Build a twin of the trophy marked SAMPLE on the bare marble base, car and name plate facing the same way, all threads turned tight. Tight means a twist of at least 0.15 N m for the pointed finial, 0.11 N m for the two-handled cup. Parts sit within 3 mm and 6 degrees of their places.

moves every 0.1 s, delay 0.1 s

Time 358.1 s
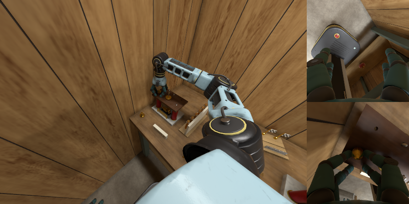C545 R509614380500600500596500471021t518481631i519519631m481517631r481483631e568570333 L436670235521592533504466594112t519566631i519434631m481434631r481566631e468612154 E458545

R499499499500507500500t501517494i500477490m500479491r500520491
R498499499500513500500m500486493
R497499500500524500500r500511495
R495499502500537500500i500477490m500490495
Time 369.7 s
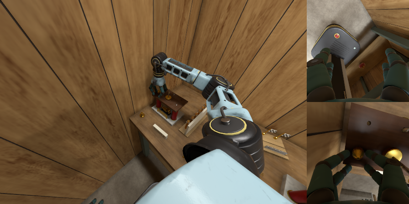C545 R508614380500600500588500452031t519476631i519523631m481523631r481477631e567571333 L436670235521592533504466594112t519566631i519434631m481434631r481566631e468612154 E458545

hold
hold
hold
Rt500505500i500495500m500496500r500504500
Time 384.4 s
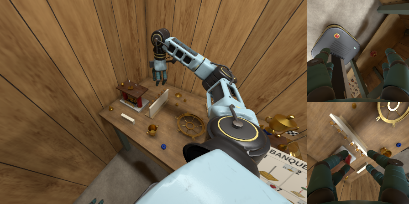C545 R507588378500600500525500403038t519473631i519527631m481526631r481473631e561561338 L436670235520592533504465594112t519566631i519434631m481434631r481566631e467612156 E458545

hold
hold
hold
hold
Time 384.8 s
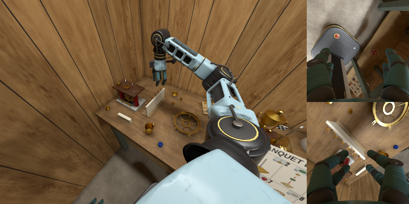C545 R508589378500600500525500403038t519473631i519527631m481526631r481473631e565561335 L436670235521592533504466594112t519566631i519434631m481434631r481566631e469612154 E458545

hold
hold
hold
hold
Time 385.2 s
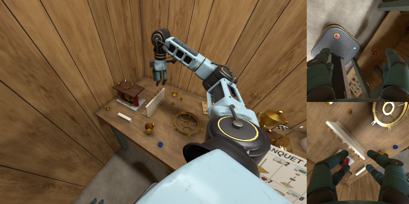C545 R508588378500600500525500403038t519473631i519527631m481526631r481473631e565561336 L436670235520592533504465594112t519566631i519434631m481434631r481566631e468612154 E458545

hold
hold
R504503500
R507508503
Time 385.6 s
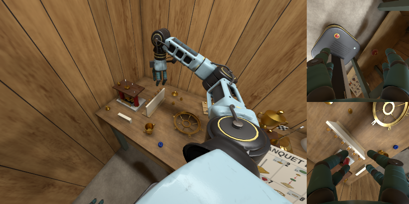C545 R508588378500600500525500403038t519473631i519527631m481526631r481473631e565561335 L436670235521592533504466594112t519566631i519434631m481434631r481566631e468612154 E458545

R514518508500501500500
R522527512
R529536517500502500500
R534541519
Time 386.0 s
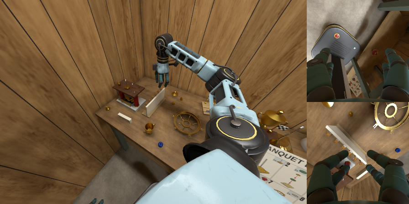C545 R513595381500600500524500403038t519473631i519527631m481526631r481473631e568562334 L436670235521592533504466594112t519566631i519434631m481434631r481566631e468612154 E458545

R536544521501502500500
R537545521501502500500
R537546521501502500500
R536546521501502500500
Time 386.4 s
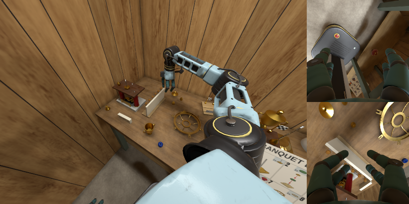C545 R525610389500600499522499403038t519473631i519527631m481526631r481473631e574564331 L436670235521592533504466594112t519566631i519434631m481434631r481566631e468612154 E458545

R533548518
R528550515
R518550509501501500500
R509548504
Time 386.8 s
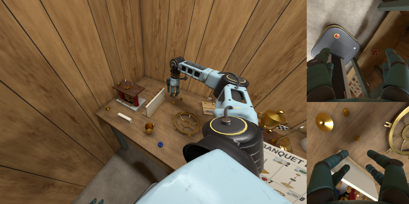C545 R535627395500600499521499402038t519473631i519527631m481526631r481473631e575566330 L436670235521592533504466594112t519566631i519434631m481434631r481566631e468612154 E458545

R503538501
R500526499
R500514499
hold
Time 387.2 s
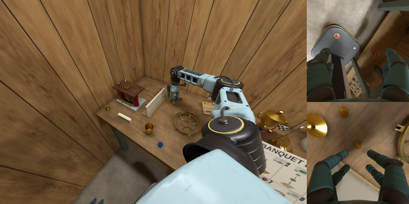C545 R537639396500600499520500402038t519473631i519527631m481526631r481473631e574570330 L436670235521592533504466594112t519566631i519434631m481434631r481566631e468612154 E458545

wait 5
R499499499
hold
hold
R500499499
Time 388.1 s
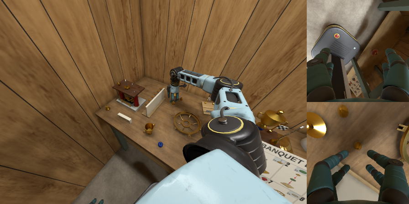C545 R537640396500600500520500402038t519473631i519527631m481526631r481473631e573570330 L436670235521592533504466594112t519566631i519434631m481434631r481566631e468612154 E458545

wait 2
R500505499
R500513498500500499500
R499523498
R499529499
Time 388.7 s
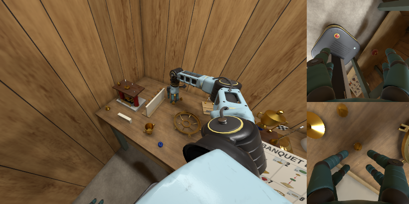C545 R537643396500600500520500402038t519473631i519527631m481526631r481473631e573571330 L436670235521592533504466594112t519566631i519434631m481434631r481566631e468612154 E458545

R500528499
R500523499
R500514498
hold
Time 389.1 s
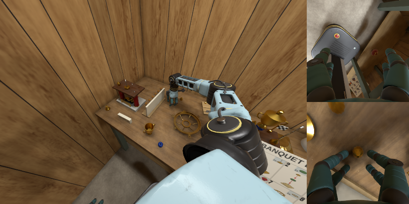C545 R537652396500600499520499402038t519473631i519527631m481526631r481473631e570574331 L436670235521592533504466594112t519566631i519434631m481434631r481566631e468612154 E458545

hold
hold
hold
Rt500512500i500488500m500489500r500512500
hold
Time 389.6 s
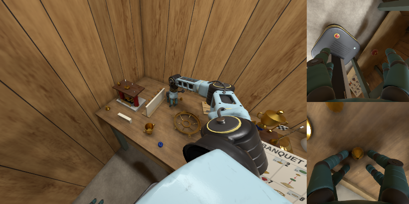C545 R536653396500600500520500402037t519473631i519527631m481526631r481474631e570575331 L436670235521592533504466594112t519566631i519434631m481434631r481566631e468612154 E458545

Rt500508500i500492500m500492500r500508500
Rt500504498i500494498m500494498r500506498
Rt500508496i500487495m500489496r500511495
Rt500512495i500480492m500483493r500517493
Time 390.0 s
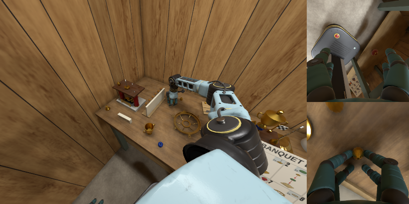C545 R536653396500600500520500402019t519483631i519518631m481515630r481485630e570575331 L436670235521592533504466594112t519566631i519434631m481434631r481566631e468612154 E458545

Ri500481492r500514494
Rt500512496i500480492r500509496
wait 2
R500493499
R500485499
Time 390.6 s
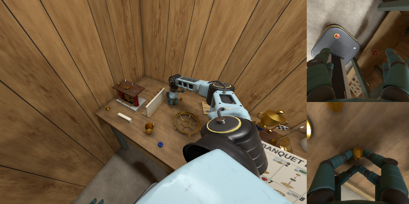C545 R536653396500600500520500402017t519484630i519517631m481506627r481494627e570575331 L436670235521592533504466594112t519566631i519434631m481434631r481566631e468612154 E458545

R500469499500498500500
R499457498500493500500
R496452497500481500500
R492454496500469500500
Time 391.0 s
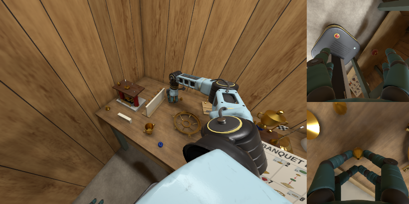C545 R536645396500600500523500403017t519484630i519517631m481506627r481494627e572572330 L436670235521592533504466594112t519566631i519434631m481434631r481566631e468612154 E458545

R490459496500460500500
R490462496500456500500
R490463496500455500500
R490463495499454500500
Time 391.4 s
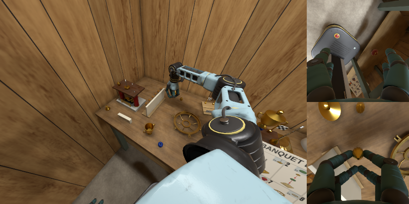C545 R534631395500600501559500419017t519484630i519517631m481506627r481494627e574568330 L436670235521592533504466594112t519566631i519434631m481434631r481566631e468612154 E458545

R489463495499454500500
R489464495499454500500
R489464495500455500500
R490465496500455500500
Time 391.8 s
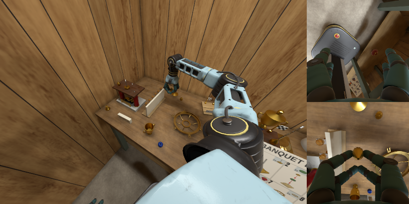C545 R530619394500600500592500461017t519484630i519517631m481506627r481494627e574566331 L436670235521592533504466594112t519566631i519434631m481434631r481566631e468612154 E458545

R491466496500457500500
R491469496500461500500
R493475496500470500500
R495482497500479500500
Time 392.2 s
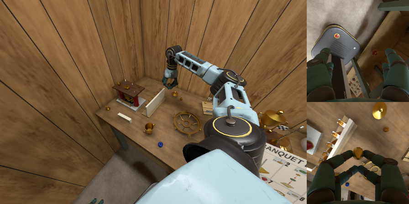C545 R527608393500600500600500510017t519484630i519517631m481506627r481494627e572564332 L436670235521592533504466594112t519566631i519434631m481434631r481566631e468612154 E458545

hold
R499495498500495500500
hold
hold
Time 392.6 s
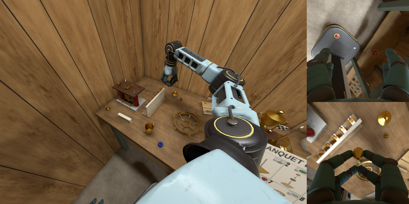C545 R526604392500600500596500528017t519484630i519517631m481506627r481494627e571563332 L436670235521592533504466594112t519566631i519434631m481434631r481566631e468612154 E458545

hold
hold
B500500501
B501498510
B504495527
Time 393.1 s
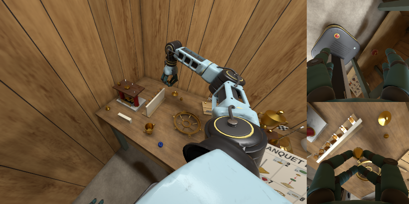C545 R526603392500600500596500528017t519484630i519517631m481506627r481494627e571563332 L436670235521592533504466594112t519566631i519434631m481434631r481566631e468612154 E458545

B507492545
B508491558
B508490562
B508490558
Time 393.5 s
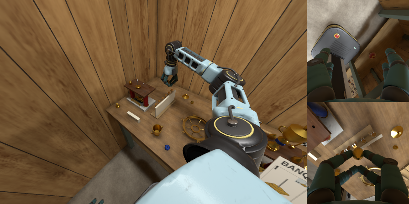C545 R526604392500600500596500528017t519484630i519517631m481506627r481494627e574563330 L436670235520592533504466594112t519566631i519434631m481434631r481566631e466612154 E458545

B507492547
B504495530
hold
hold
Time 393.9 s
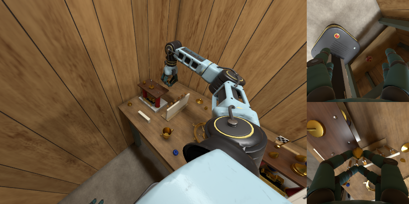C545 R526604392500600500596500528017t519484630i519517631m481506627r481494627e572563331 L436670235521592533504466594112t519566631i519434631m481434631r481566631e468612153 E458545

hold
hold
hold
hold
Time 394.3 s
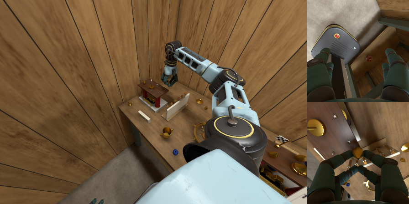C545 R526603392500600500596500528017t519484630i519517631m481506627r481494627e571563333 L436670235520592533504466594112t519566631i519434631m481434631r481566631e468612154 E458545

hold
hold
R499499498500496500500
R497499498500490500500
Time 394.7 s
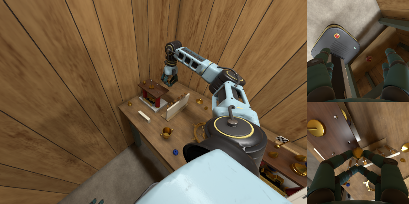C545 R526603392500600500596500529017t519484630i519517631m481506627r481494627e571563332 L436670235521592533504466594112t519566631i519434631m481434631r481566631e468612154 E458545

R495498497500480500500
R493497496500471500500
R491497495500463500500
R489497495500458500500
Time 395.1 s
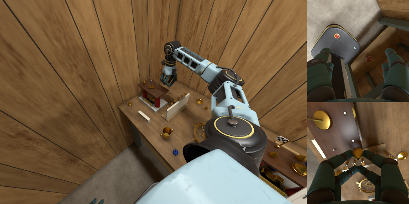C545 R524603392500600500586500550017t519484630i519517631m481506627r481494627e571563333 L436670235521592533504466594112t519566631i519434631m481434631r481566631e468612154 E458545

R489498495500455500500
R489498495500454500500
R489497495500454501500
R489497495500455501500
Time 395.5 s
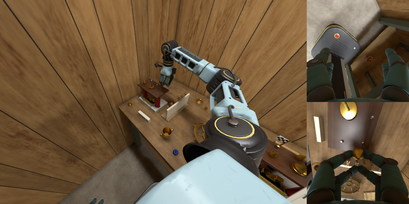C545 R520603390500600500550500587017t519484630i519517631m481506627r481494627e569564333 L436670235521592533504466594112t519566631i519434631m481434631r481566631e468612154 E458545

R489497495500455501500
R488498495500455500500
R489498495500457500500
R490498496500460500500
